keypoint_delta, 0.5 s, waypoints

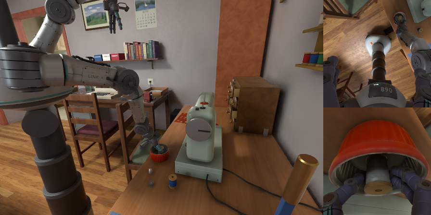R -27 425 627, 41 88 23, -48 -1 88, 31, tips 0 -22 96, 8 21 96, -8 20 97. L -184 -119 707, 0 100 0, 58 0 -82, 83, tips 0 50 96, 8 -49 97, -8 -49 97. Camera 1213, -2 32 95, 100 5 0

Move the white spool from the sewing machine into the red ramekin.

R500480499502499497498499505t500498500i500503500m500503500 L500500500
